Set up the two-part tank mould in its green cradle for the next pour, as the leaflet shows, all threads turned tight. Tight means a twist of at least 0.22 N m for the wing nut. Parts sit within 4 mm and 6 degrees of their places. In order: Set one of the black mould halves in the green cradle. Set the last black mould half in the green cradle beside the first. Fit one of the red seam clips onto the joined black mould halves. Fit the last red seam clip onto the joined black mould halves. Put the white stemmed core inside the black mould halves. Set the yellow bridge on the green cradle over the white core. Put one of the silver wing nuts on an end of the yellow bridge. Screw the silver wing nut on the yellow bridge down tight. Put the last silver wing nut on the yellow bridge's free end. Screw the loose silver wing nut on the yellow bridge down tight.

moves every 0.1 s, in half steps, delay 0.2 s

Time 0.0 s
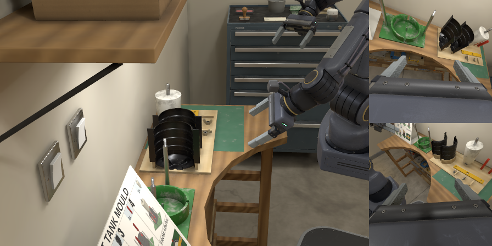C527 R593634660442555439430505571110e692569669 L544654533432566533512467593110e631565550

hold
R502494499 L500494500
R502480499e500482500 L500480500e501482502
R502462499e500464500 L502462499e500464500
R500454500e500454500 L502454499e500454500
R500458500e498456501 L502458499e500458500
R500468500e497462503 L500468500e497462497
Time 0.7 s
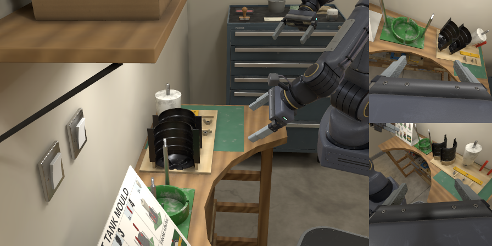C527 R593626659442555439430505571110e693563669 L544646533432566533512467593110e632559551

R503484501e499478503 L500484500e497478497
hold
hold
R500498500
hold
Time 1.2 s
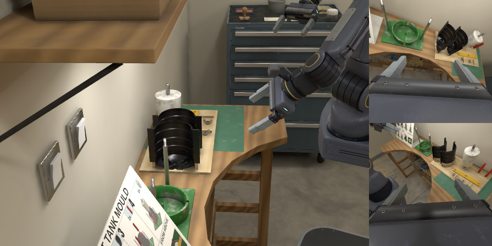C527 R593623660442555439430505571110e692558669 L543643533432566533512467593110e631554550

hold
B502503507
B507508521
L499500498 B512514538
B516520552
B519524562
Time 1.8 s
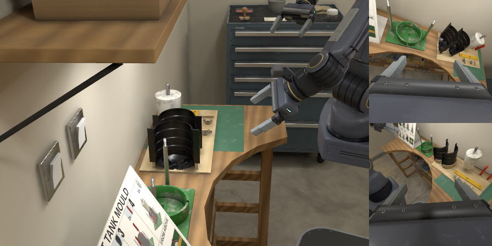C527 R586623654446554436426505567110e684558669 L544642524430566528507467594110e630554547

B520527567
B521528570
B520526567
B518524562
B515520552
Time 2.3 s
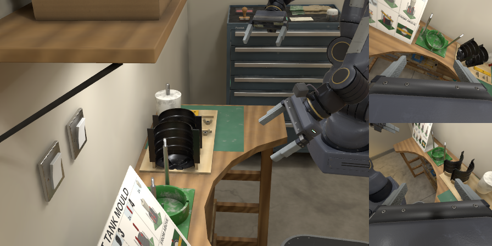C527 R557623622465555424411506545110e651558665 L551643486426566509482466592110e629554533

B511514538
B507508522
hold
hold
hold
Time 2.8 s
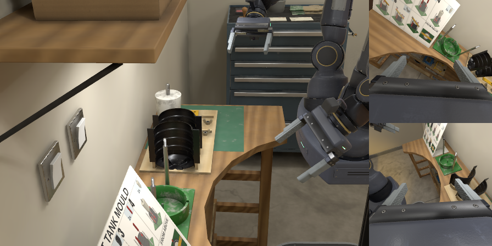C527 R549623609473555421407505536110e636558659 L557643473425566502473466590110e630554526

hold
hold
R496506506500500500460 L494500511498510501460
R489514516502500499460 L485502526494522502460
R476526530504502498460 L471504548491538504460
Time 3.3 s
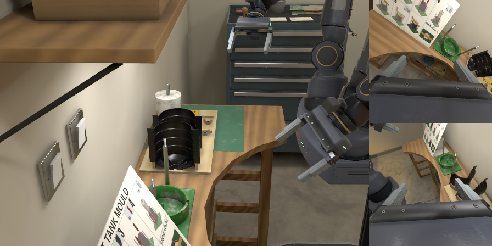C527 R549624610473555421407506536108e636558659 L556643475425566505477467592110e630554525

R464536542506504498460 L461504565487554506500
R460542548506504499460 L460506570485558506460
R459544551506502499468 L463506566485556506460
R459544551506502499500 L469504559487550506464
R461544550504504500500 L474504551489544505500
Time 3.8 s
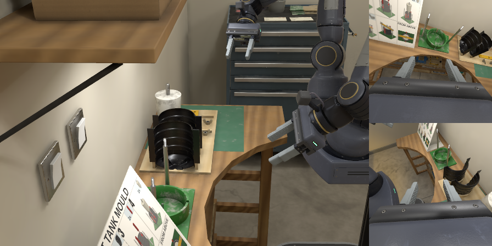C527 R539634622472559424408505538040e624559664 L546645492431565532524479595070e627555517

R461546550504504500500 L472506556490548507500
R462544549504504500500 L471506558488552507500
R462544549504504500500 L473506558486550508500
R461544550504504500500 L475506557487548510500
R461544552505504502500 L475506559489550509500
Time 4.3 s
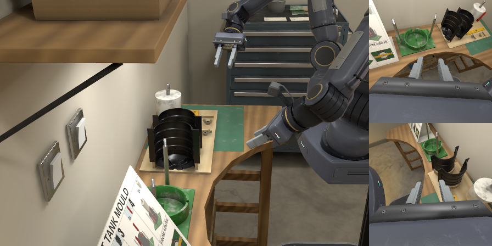C527 R528647635470562427409504541040e609563671 L538646507446566553565492576034e621557509

R463546551505502502500 L473506559487552510500
R463542546505502502500 L476506556488548512500
R467540545503504503500 L480506554490548511500
R478530534503504503500 L479504557490550511500
R487518521 L477504558489550514500
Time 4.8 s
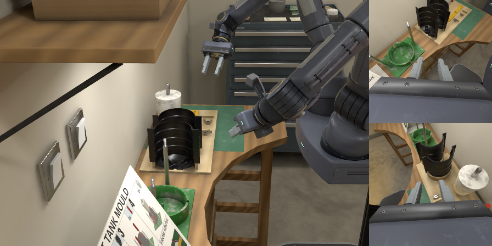C527 R518658647467564430410501543040e597570677 L532648521466568565590505542034e611560501

R493506509 L478504555489548514500
R499500503 L480504550490542513500
L481506552489544516500
L479506557487548516500
L480504554489546516500
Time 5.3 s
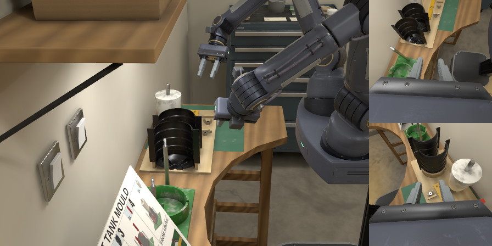C527 R516660650466564431410500544040e595572678 L525650537489573568598521493034e599564497

L482504549490542513500
L481506552489542516500e449522498
L479506557488546518500
L479506553488544518500
L481506546489538516500
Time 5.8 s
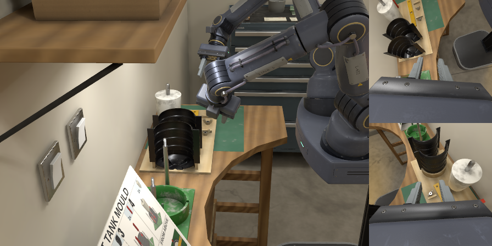C527 R516660650466564431410500544040e595572678 L519652552505579561582532452034e585570497

L480506550487542516500
L478508555486544519500
L477508553486542519500
L479508548487538516500
L478508551486540517500
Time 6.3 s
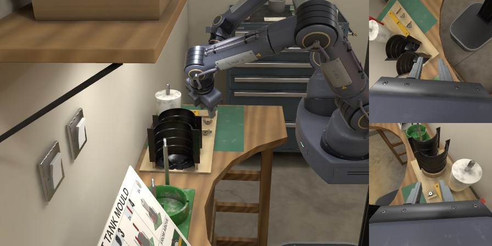C527 R516660650466564431410500544040e595572678 L513654565513587549555535424034e572574504

L476510554485544520500
L476508554485542520500
L478508549486536517500
L477508552484540518500
L472510556482544519500
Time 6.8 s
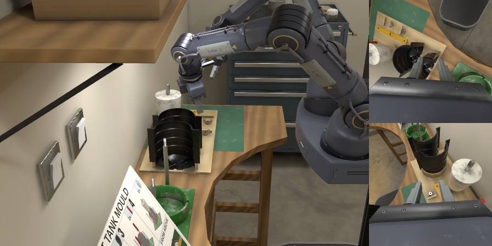C527 R516660650466564431410500544040e595572678 L507657579513594531516529406034e561579517

L464520562481546521500
L456532560481546521500
L456544545487534515500
L458550529491520510500
L468542512496510506500
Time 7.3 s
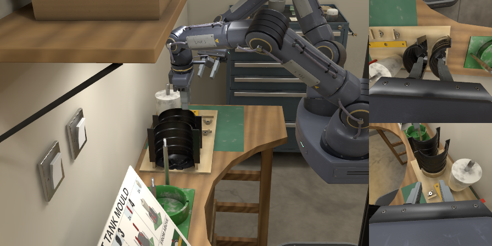C527 R516660650466564431410500544040e595572678 L496664594505599511474512404034e551588537

L482524503
L493510499
hold
hold
hold
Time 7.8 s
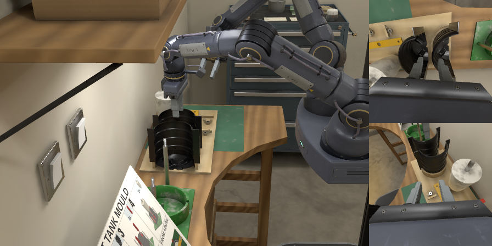C527 R516660650466564431410500544040e595572678 L491671596503600509470510405034e547593541

hold
hold
R503496497 L503496497
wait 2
R503498497
hold
L504500498
L503506497
L502514495
L503526492
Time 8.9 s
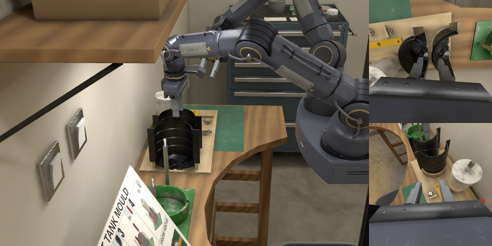C527 R517660650466564431410500544040e595571678 L491671596503600509470510405034e547593541

L504536494
L503540497
L502540499
L504536500
L504528500e490518498
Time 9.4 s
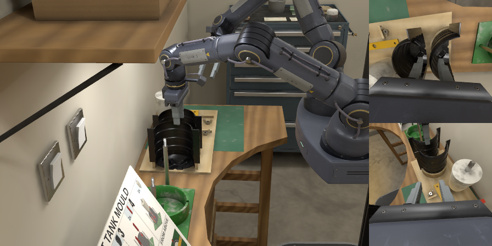C527 R517660650466564431410500544040e595571678 L492679595503600509470510405034e545596541

L502518499
L502508499
L502500499
hold
L501498497500500500466
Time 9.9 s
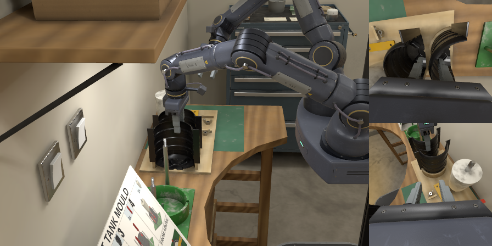C527 R517660650466564431410500544040e595571678 L492685596503600509470510405034e544599541

hold
hold
hold
hold
hold
hold
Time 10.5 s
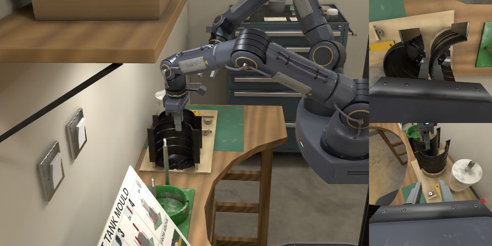C527 R517660650466564431410500544040e595571678 L492685596503600509470510405005e544599541

hold
L502486499
L504470498
L506448498
L510434493500496500500
L526434484501482502500
L547444473500468500500
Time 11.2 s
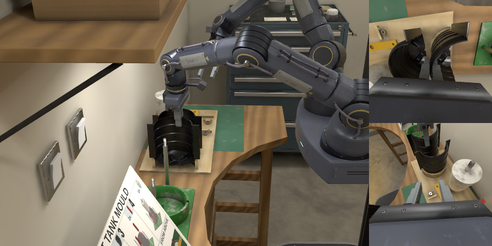C527 R517660650466564431410500544040e595571678 L492678596503600509470510405005e547594540

L563462460500452500500
L569480448500442500500
L555492441500436500500
L536496437500434500500
L514498433499434498500
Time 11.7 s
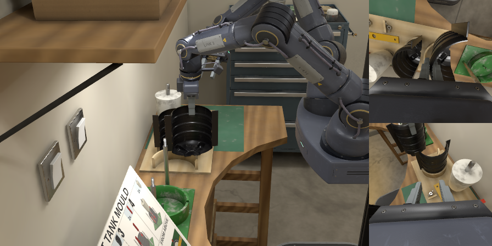C527 R517660650466564431410500544040e595571678 L506667586499599510510510401005e561577529

L497498427499432498500
L480498424500432500500
L474498426500434500500e509496481
L469498424498432501500
L467498423498432501500
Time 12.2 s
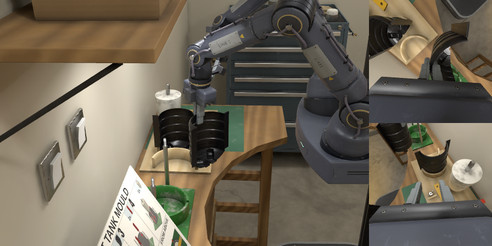C527 R517660650466564431410500544040e595571678 L506667567494600508566510426005e568571524

L467496425501434502500
L469498424501434502500
L470498426498434501500
L472498429498434501500
L472498429500434500500
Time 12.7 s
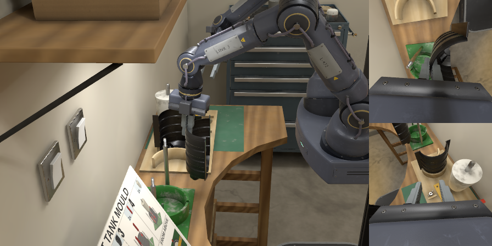C527 R517660650466564431410500544040e595571678 L496667545490600501599510486005e568572522

L472498429500432500500
L472498429498434501500
L472500431498434501500
L472498431500432500500
L471498434500436500500
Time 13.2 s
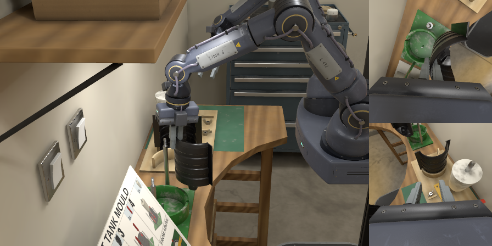C527 R517660650466564431410500544040e595571678 L488667528491599495591510541005e564575523

L468498442499440503500e469530494
L465500445499440503500e465536495
L463500451500444500500
L465498459500452500500
L472498471500464500500
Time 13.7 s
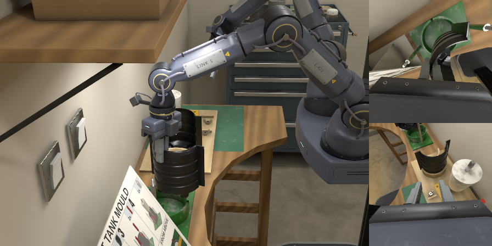C527 R517660650466564431410500544040e595571678 L479667512495599491552510585005e555583523

L484498483500480500500
L494498492498490501500
hold
L503498501
hold
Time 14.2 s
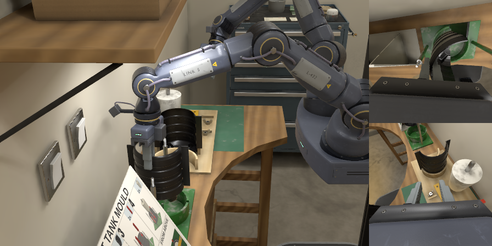C527 R517660650466564431410500544040e595571678 L473667506497599490530511595005e551589523

hold
hold
L504514500503500501500
L504530500
L504540498
L504542500502500499500
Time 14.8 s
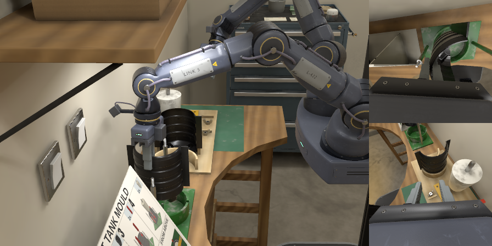C527 R517660650466564431410500544040e595571678 L474670507497600491530510595005e550589523

L504536500
L502526499
L503520501
L502516504
L502514506
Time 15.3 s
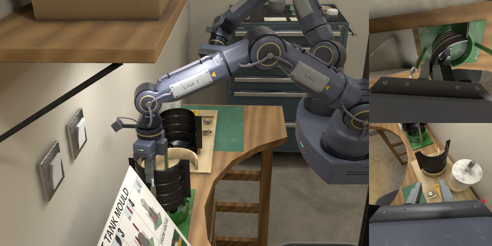C527 R517660650466564431410500544040e595571678 L474679507497600491530509595004e548593523

L503512503
L503514501
L502514499
L502514499
L504512498
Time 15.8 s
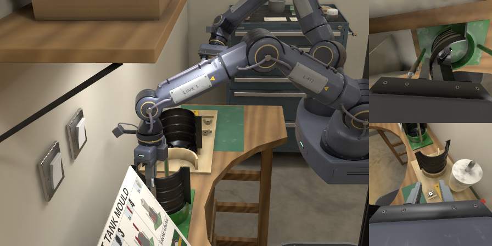C527 R517660650466564431410500544040e595571678 L474683507497600491530510595004e547594523

hold
hold
hold
L502500499501500502519
hold
hold
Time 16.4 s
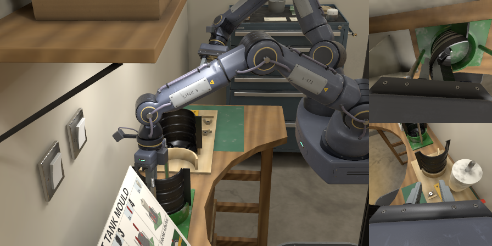C527 R517660650466564431410500544040e595571678 L474685507497600492530509595005e547595522

L502500499498500501500
hold
L502498499
R501500497 L502492499
R498500496502502499500 L502480499
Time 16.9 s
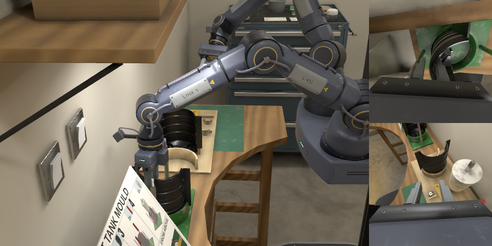C527 R517660650466564431410500544040e595571678 L474685507497600491530509595024e547595523

R489504490506508499500 L504460498
R478510479515518500500 L505440496503502501500
R468514470520522500500 L511430491505504507516
R464512468519524503500 L521434484508506514500
R465510469518524507500 L532446478512510519500
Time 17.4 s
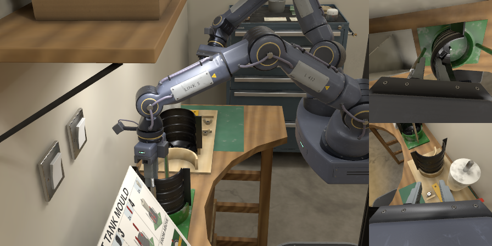C527 R511662646460570442416496554040e595570675 L475674506494600493531508595024e551588521

R469508474517522510500 L540464472516512521500
R474506474516522511500 L544478470517514525500
R476506475514522511500 L544486470520514526500
R479504476511522510500 L543490468520514526500
R482502477509522511500 L545490467518514527500
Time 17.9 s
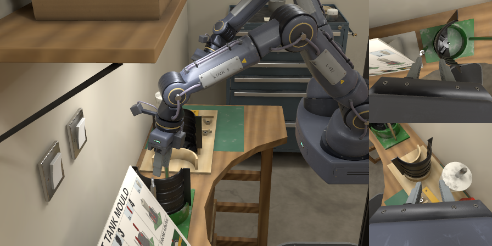C527 R503665638443574463430480568040e592568669 L485665499474596509541502591040e569574508

R484498479507524510500 L546488469518514527500
R489498481507526510500 L546488469518516527500
R492496477504528509500 L547488469520516526500
R493494479500530509500 L546488471519514524500
R496492480498530510500 L546488471517514525500
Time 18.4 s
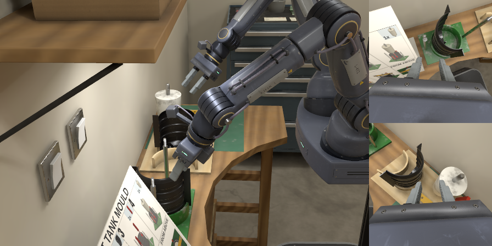C527 R499665633432570481447471580040e589568666 L495662491455585528552499586040e587571494

R500492480497532508500 L546488471518516527500
R502490480494532507500 L546488469518516527500
R504490479492534508500 L544488470517514525500
R505490481490534507500 L536488478513512520500e521516469
R506490478488534507500 L526490484509508516500
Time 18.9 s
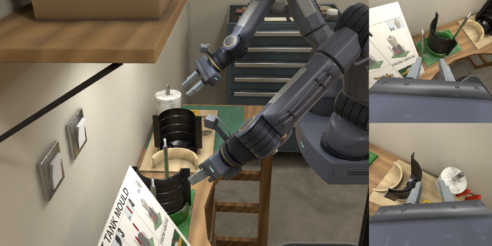C527 R498663626423564502478471593040e584569661 L508659482441564549563499577040e596573484

R508494477487534506500 L517494493506504508500
R507504475486536504500
R501516478488534503500
R491534484492526501500
R487538495496516500500
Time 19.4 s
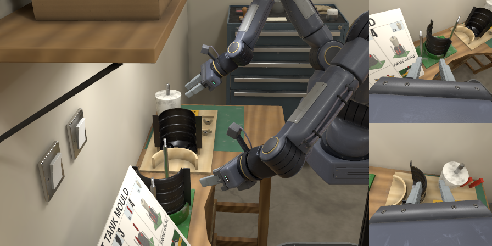C527 R499664620424562520511482598040e575571653 L512658479439557555566500575040e598575481

R487530501
R493516503
hold
hold
hold
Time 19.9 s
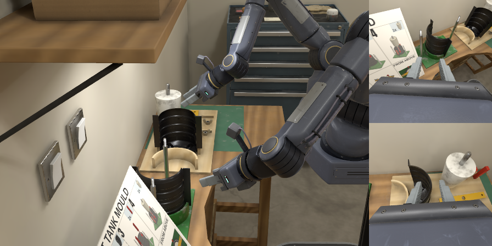C527 R496670619426563524518484597040e568576650 L512658479439557554566500575040e598575481

hold
R503498503
R502498506 L502498506
R502500506
L502498504
hold
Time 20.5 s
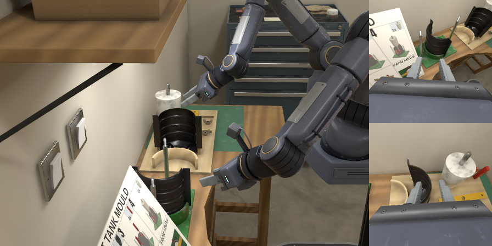C527 R496670619426563524517484597040e569576650 L512658480439557554566500575040e598575481

hold
R497506503
R490516507500502500500
R480530509
R474538509
R476538510
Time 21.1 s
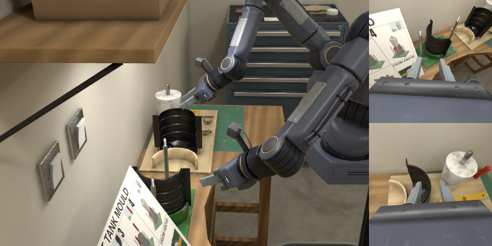C527 R492675620426563524518484597040e565579649 L512658480439557554566500575040e598575481

R480532509
R486522508 L503498503
R493512505
R499502503
R501498502
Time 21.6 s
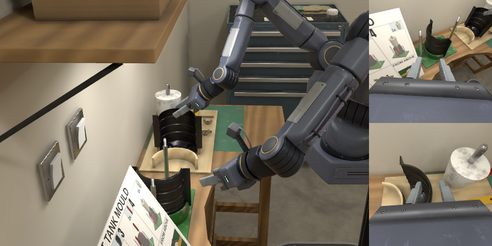C527 R488682622426563524518484597040e560585649 L512658480439557554566500575040e598575481

R501498502498500501460
hold
hold
hold
hold
hold
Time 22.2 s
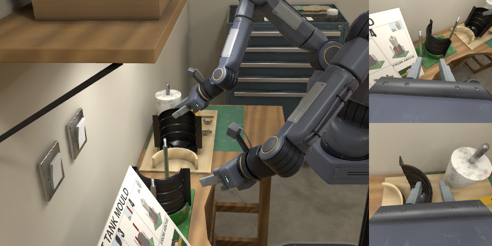C527 R488682622426563524518485597032e560585649 L512658480439557554566500575040e598575481

hold
hold
hold
hold
R503486501
R503470501
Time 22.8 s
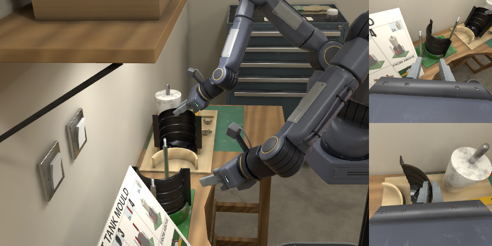C527 R488682622426563524518485597008e560585649 L512658480439557554566500575040e598575481

R504446500
R507432495
R512428477
R520438456
R531460432
